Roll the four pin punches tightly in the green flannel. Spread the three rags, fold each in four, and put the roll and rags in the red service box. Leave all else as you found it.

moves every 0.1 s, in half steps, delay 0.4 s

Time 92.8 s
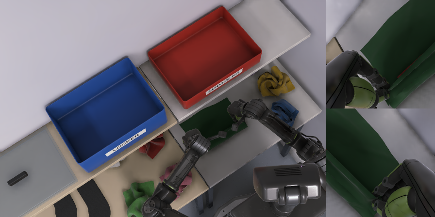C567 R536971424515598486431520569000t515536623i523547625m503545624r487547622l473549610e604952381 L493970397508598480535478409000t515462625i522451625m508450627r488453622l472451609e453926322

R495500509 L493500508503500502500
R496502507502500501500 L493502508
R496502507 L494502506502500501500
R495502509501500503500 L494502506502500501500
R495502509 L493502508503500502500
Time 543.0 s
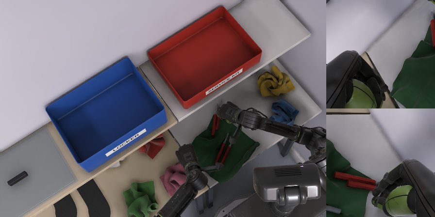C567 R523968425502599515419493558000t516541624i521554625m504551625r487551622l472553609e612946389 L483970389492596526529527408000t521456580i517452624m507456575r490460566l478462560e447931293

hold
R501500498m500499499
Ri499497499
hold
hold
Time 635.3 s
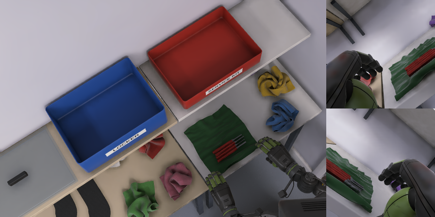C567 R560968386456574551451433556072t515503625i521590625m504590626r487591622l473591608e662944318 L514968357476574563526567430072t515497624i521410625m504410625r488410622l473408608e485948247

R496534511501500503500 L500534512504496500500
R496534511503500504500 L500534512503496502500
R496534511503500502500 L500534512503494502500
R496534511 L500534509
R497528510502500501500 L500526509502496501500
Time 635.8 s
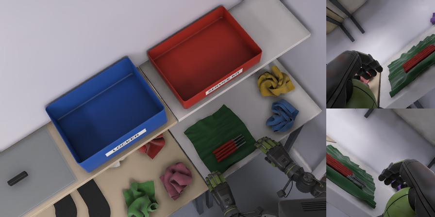C567 R559973388456573552452432555072t515503625i521590625m504590626r487591622l473591608e658946313 L514973358474573563528568432072t515497624i521410625m504410625r488410622l473408608e488950248

R496520507 L501518507
R498510503 L501510503
hold
hold
hold
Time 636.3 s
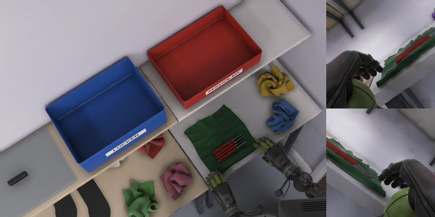C567 R558981391454571553453430554072t515503625i521590625m504590626r487591622l473591608e643951301 L514981361471571564529570435072t515497624i521410625m504410625r488410622l473408608e493953251

hold
R498500499 L497500501
R498504499 L499502502
R500506500 L499504502
R500508500 L502506501
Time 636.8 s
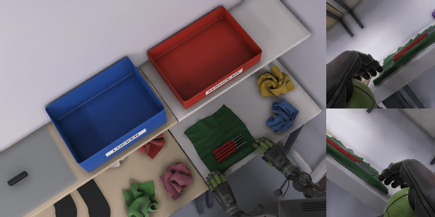C567 R558983391454571553454429554072t515503625i521590625m504590626r487591622l473591608e640951298 L514983362470571564530571436072t515497624i521410625m504410625r488410622l473408608e494953251

R501510498 L502506501
R500508500 L499506502
R500506500 L499506502501500498500
R500504500
hold
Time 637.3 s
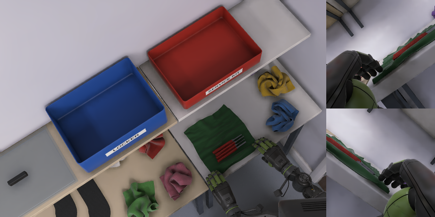C567 R558984391454571553454429553072t515503625i521590625m504590626r487591622l473591608e636951296 L514984362470571564530571436072t515497624i521410625m504410625r488410622l473408608e494953251

L500500500
hold
hold
hold
R499500502
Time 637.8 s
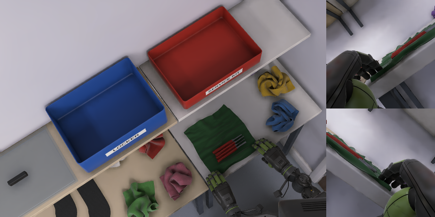C567 R558986391454571553454429553072t515503625i521590625m504590626r487591622l473591608e633951294 L514985362471571564530571436072t515497624i521410625m504410625r488410622l473408608e495953252

L499500502
R499500502 L498502503
R499500502
R498502503 L499502502
L499502502m500500501
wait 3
R500500500m500500499 Li500501501
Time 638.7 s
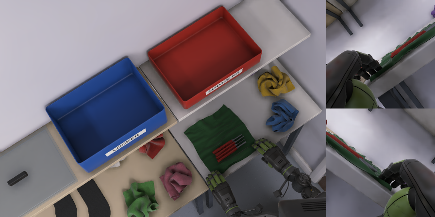C567 R558987391454571553454429553072t515503625i521590625m504590626r487591622l473591608e632952294 L514986362471571564530571436072t515497624i521410625m504410625r488410622l473408608e495953252

R501502498 L503502499m500502500
R503502495 L505502496
R506502490 L507504492
R507502488m500499501 L508506491i501503500
R507502488500500500500 L508506491
R507502488 L508508491m500503500
R507504492i500499501 L506508490i500504500m500504500
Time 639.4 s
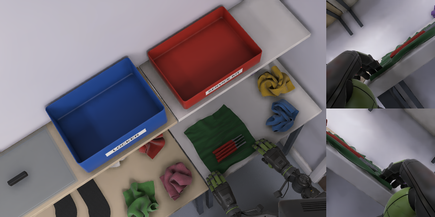C567 R558987390454571554454429553073t515503625i521590625m504591625r487591622l473591608e631951293 L514986362471570565530571436073t515497624i521408626m504409626r488410622l473408608e495953252

R507506492m500497500 L506510490i500505500
R505508491 L508510491i500506500m500506500
R505508491i500497500m500495500 L508510491i500507501
R504508493i500496500 L507512492i500508501m500507500
R504508497i500495500m500493500 Lm499508500
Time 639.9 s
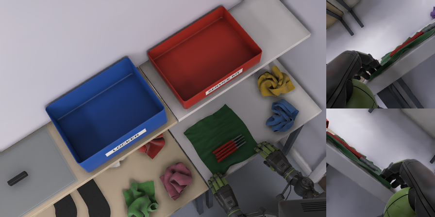C567 R560987387453570554454429553074t515503625i521592625m504593626r487591622l473591608e629950288 L516987359470570565530571437075t515497624i521407625m504407625r488410622l473408608e496953250

Ri500494501 L502512497i499510501
Rm499492500 Lm500509500
Ri500493500m499491499 Li500511501m500510500
Li500512500
Rt500511500i500499500m500499500r500489500l500488501 L501510498t500488500i500504501m500502500r500512500l500512501
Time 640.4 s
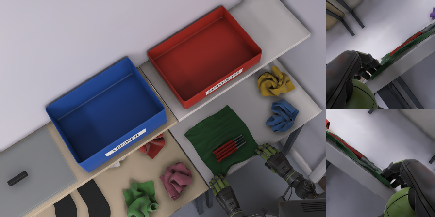C567 R561987385453570554454428553075t515503625i521593625m504594625r487591622l473591608e627949285 L517987358470569566530572437076t515497624i521406625m504406625r488410622l473408608e496953249

R502506501i500501500m500501500 Li500502500m500501500
R501504503t500510500r500489500l500489500e518500508 L501508498t500489500i500501501m500499500r500502500l500512500
R499502502t500509499i500501500r500502500l499491499e522502510 L501506498t500490500i500501500r500498500l500510499
R501500503t500509499l499497500e520500509 L500504500t500491500l500504500
Rt500509499l500496500e518500508 L500500500t500491500i500501500l500501500
R499496502t500499500i500496500m500498500l500514500 L499498502t500498499i500506501m500504500l500486500
R497494501t500502500i500492501m500496501l500512500e516500509 L497498501t500498499i500508501m500506500l500487500
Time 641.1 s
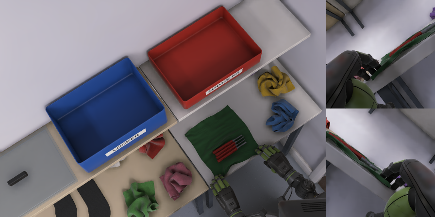C567 R561987385453570554454429553064t515514625i521593625m504593625r487585622l473578609e629949286 L517987358470570565530572437065t515485624i521406625m504406625r488412622l473422609e496953249

Rt500502499m500495500r500499500e516500509 L497496501t500498499i500508501l500491500
R499496502t500505499i500494500m500496500 L500496500t500497499i500507500m500504500l500499500
R499496502t499501501i500491500m500491500r500490500l500490500 L500496500t500500501i500504500m500504500r500504500l500505500
R499496502i500490499m500488500r500489500l500489500e512500507 L500496500i500511500m500512500r500511500l500511500
R499496502t500499501i500489500m500488500r500488500l500490499e512500507 L499496502i500512500m500512500r500511500l500511500
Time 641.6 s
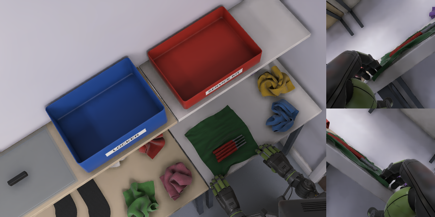C567 R561986385454570554454429553054t515521624i521589626m504591625r487588622l472586610e633949288 L517986357471570565530571436054t515477624i521408626m504408625r488411622l473413609e496953248

R499496502t500502500i500488500m500488500r500489500l500497499e509500505 L499496502t500499500i500511500m500512500r500512500l500510500
Ri500488500m500488500r500494500l500496500e505500503 L500498500i500511500m500512500r500511500l500503500
R502500501t501510498i500495499m500497499r500500499l500501500 L500500500i500512500m500506500r500505500l500504500
R502502501i500496499m501498499r500500499l500499500 L500502500i500503499m500502499r500501499l500498500
Rt501508499i500496499m501498499r500499500l500499500 Lt500493499i500504499m500503499r500501499l500499500
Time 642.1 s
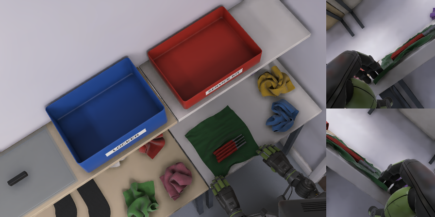C567 R561985386453570554454429553042t515523625i521580626m504580626r487576622l472575609e636949290 L517984358471570565530571436044t515476625i521417626m504417626r488421622l473424610e496953248

Rt499494501i500495500m500495500r500497500l500497500 Lm500504499l500499500
Lr500501500
Rt499493501m500494500
Rt500501500i499498499m500498499r500498500l501498500 Ll500501500
Rt501514497i499492498m500495498 Li500505499
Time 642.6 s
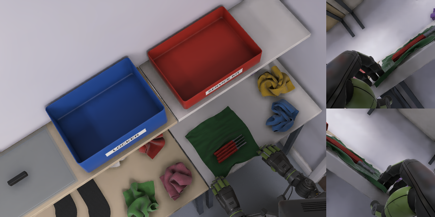C567 R561984386453570554454429553028t516533623i521575625m504576625r487571622l472573609e637949290 L517984358470570565530571436036t515472624i521422625m504421626r488427621l473425610e496953248

Rt500499500i500498500m500498499r501500500l501500500
Rt500502500i500497500m500497500r500499500l500499500
Rt500499500i500496500m500497500 Lt500498499m500505499
Rt501503499 Lt500497499i499505500r500501500
Rt500503499m500496499l500499500 Lt500496499i499506500
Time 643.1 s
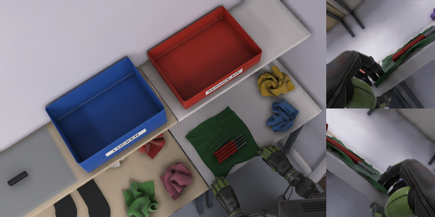C567 R560984386453570554454429553026t515532623i521573625m504574625r487569621l473570609e637949290 L517984358470570565530571436031t515468623i521423625m504422626r488427621l473426610e496953248

Lt500496499m500505499
Rt500501500 Lt500496499i500507499m500505499r500501500l500501500
Lt501495499i500508499m500506499r500501500
R500504500r500499500 L500504500t499504502i500501500m500505500r500505500l500504500
R499502502i500495499 L500502500i500499500m501500500
R499500502t500501500m500496499 L500500500i500499500m500499500r500505500l500505500
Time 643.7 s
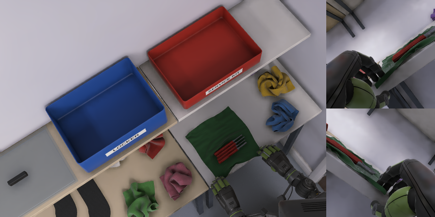C567 R561984386453570554454429553026t515532623i521573626m504574626r487568622l473569609e637948290 L517983358470570565530571437027t516465622i521424625m504423625r488428621l473427610e496953248

R499498502t500502500i500495499r500499500 L499500502t500501501r500500499l500505500
R499496502t500503499i500495499m500496499r500499500l500499500 L499498502l500505500
R499496502t499496501i500499500m500498500r500498500l500498500 L499496502t500498501l500506500
R499494502t499498502i500497501m500496501r500495500l500495500 L500494504t500498500r500499500l500506500
R499494502i500497501r500495500l500495500 L500492504t500497500l500506500
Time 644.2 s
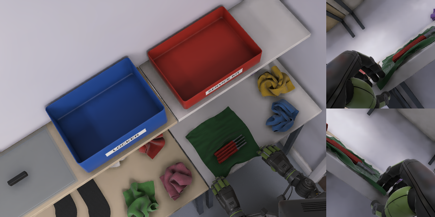C567 R560984386453570554454429553024t515533623i521572625m504572625r487567622l473569609e638949291 L517983358470570565530571436028t515467624i521424625m504424625r487430622l473431610e496953248

R496494503t500501501i500496500m500496500r500495500l500495500 L499492502t500496500l500506500
R496494503t500504500i500493500m500494500r500495500l500495500 L499494502l500506500
Rt500504500i500494500m500494500r500495500l500495500 Lt500497500l500506499
Rt500504500i500494500m500495500r500495500l500495500 Lt500496500
Rt500504500i500493500m500494500r500495500l500495500 Lt500496500
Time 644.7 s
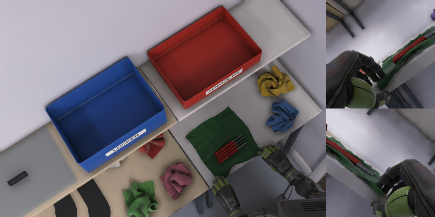C567 R560982386454571554454429553021t515532624i521568626m504568626r487563622l472565609e640948292 L517982358471571564530571436027t515465624i521424625m504423625r487429621l473440610e496953248

Rt500504500i500493499m500494499r500495500l500495500 Lt500496500
Rt500504500i500492499m500494499r500495500l500495500 Lt501493497i500505499m500503499l499484501
Rt500504500i500492499m500493499r500495500l500495500 Lt500499500i500502500m500502500r500501500l499485501
Rt500505500i500493499r500500499l500495500 Lt500497500i500504500m500505500r500504500l500505500
Rt500505500i499492499m500493499 Li500503500l501507499
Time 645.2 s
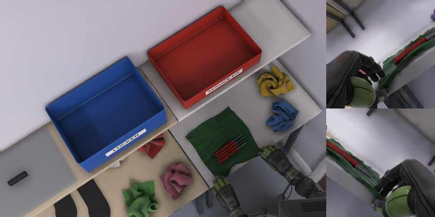C567 R560981386453570554454429553009t515537624i521561626m504561626r487556622l472557609e641948293 L517981358471571564530571436021t515459625i521424625m504423625r487429621l473447609e496953248

Rt500505500i499497499m501498499 Li500504500m500505500r500504500l501508499
Rt500507498i499495498m501496498r501500500 Li500504500m500505500r500504500l501507499
Rt502516494i499488496m501492497 Lt499499500i500504500m500505500r500504500l500505500
Rt503527488i498481493m501487495r501498499 Li500504500m500505500r500504500l500505500
Rt504531486i498478492m501486495r500498499 Li500504500m500505500r500504500l501503500
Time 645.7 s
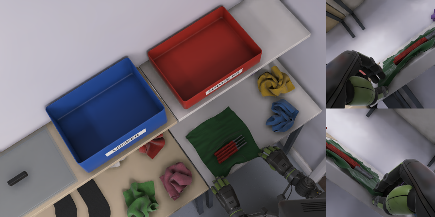C567 R560981386453570554454429553000t515541625i522555626m503557627r487552622l472550609e641948293 L517981358471571564530571436014t515455624i521427625m504427625r487431621l471441610e496953248

Rt504530486 Lt500501500i500504500m500505500r500504500
Rt505524490i502481493m500490496 Lt500503500i500504500m500505500r500504500
Rt503518493i500486495m500491496r500501501 Li500504500m500506499r500504500
Rt502512496i498490497m500493497 Lt500503500i500504500m500507499r500504500
Rt502508497i497493497m500494497 Li500505500m500502499r500504500
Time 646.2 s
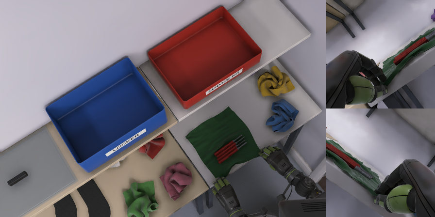C567 R560981386453570554454428553000t512544625i518555627m504556627r488551620l472549609e641948293 L517981358471571564530571436005t515453624i521434625m504434625r488438621l472450609e496953248

L499504502t500502500i500505500r500504500
Ri499492497 Li500505500r500504500
Lr500504500
Lt501490497i500507498m501504499r500499500l499492500
Lt503479491i499512495m501507498
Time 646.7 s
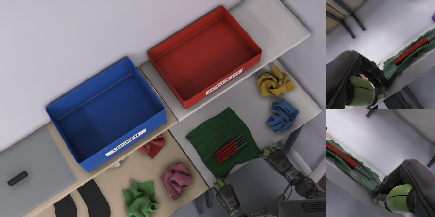C567 R560981386453570554454428553000t513545625i522553626m504556627r488552621l472549609e641948293 L517981358471570565530571436004t515457624i521439625m503436626r487444621l473451609e496953248

Lt503473487i499516493m501508497
Lt503480489m500507497
Lt504483491
hold
hold
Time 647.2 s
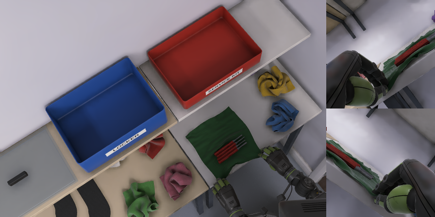C567 R560981386453570554454428553000t513544624i522553626m503556626r488552621l472549609e641948293 L517981358471570565530571437000t515451622i521442626m504439625r487447621l472446609e496953248

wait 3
L500506500499500502500t504489494i498512495m500505498r500498500l500499500
L500506500501500503500t502505500i499503498m500499500r500493501l500493501
L501504498505500503500t501523504i500492500m500493501r500487500l500490500
L501504498507500504500t501528504i500489500m500490501r500488500l500488500
L500504500509500505500t501524504i500489501m500490501r500491500l500490499
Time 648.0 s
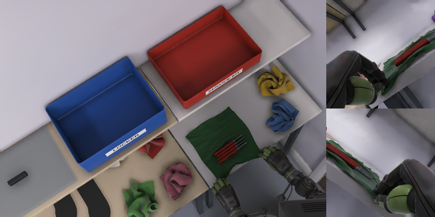C567 R560981386453570554454428553000t513544624i522553626m503556626r488552621l472549609e641948293 L517981358470570565530571437000t514446620i522442625m504440624r487446621l472443609e496953248

L500502500511500504500m500496500
L500502500510500503500
L499502502509500505500
L499504502509500505500
L501506503509500505500
